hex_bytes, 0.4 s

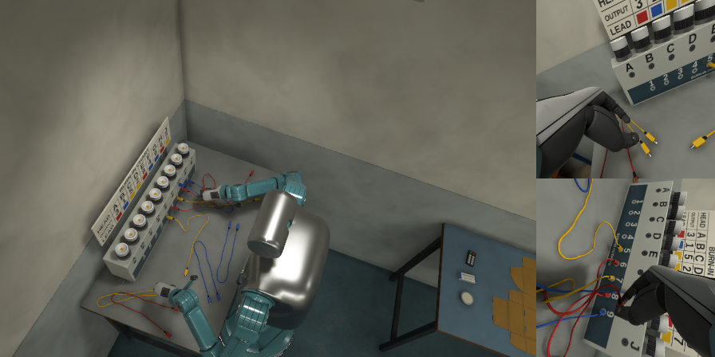R -91 1591 945, -35 64 69, -89 0 -45, 0, tips 15 37 124, 16 58 125, 6 45 63. L -204 1591 464, 1 95 33, 98 5 -17, 12, tips 15 -28 124, 15 -66 125, 6 -44 74. Base. Camera 1726, 11 83 54, 99 -14 0

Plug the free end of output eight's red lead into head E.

8A8BB35ED4627FA4FCFFF800800800800800800800800800800800800800800800E00800800800800800800800800800800800800
